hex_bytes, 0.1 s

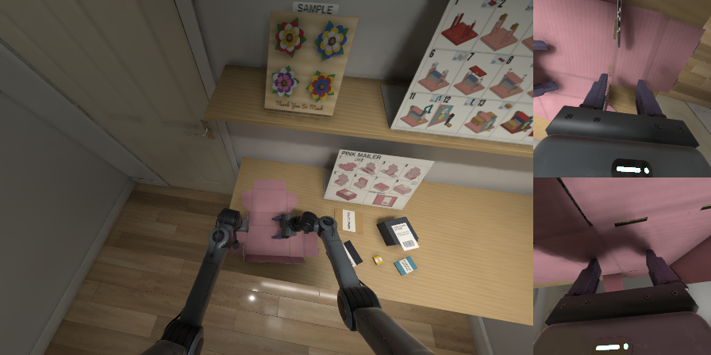R 43 924 181, -65 76 2, -3 0 -100, 80. L -123 877 166, 8 100 0, -100 8 4, 50. Base. Head 0 63. Camera 945, 0 89 45, 100 0 0

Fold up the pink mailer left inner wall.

800800800800800800262816923844800800800783800800800800800
